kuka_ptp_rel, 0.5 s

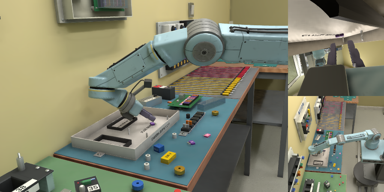R joints -26 78 -24 45 -49 130 -81, 619 112 31, -55 -54 -63, 70 -71 0, 28. Torso joints 521. Base. Camera 230 855 342, 47 -84 -27, -88 -47 -6

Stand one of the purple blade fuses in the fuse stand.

PTP_REL {A1 0.81, A2 2.14, A3 0.16, A4 -2.38, A5 0.16, A6 0.91, A7 0.34}
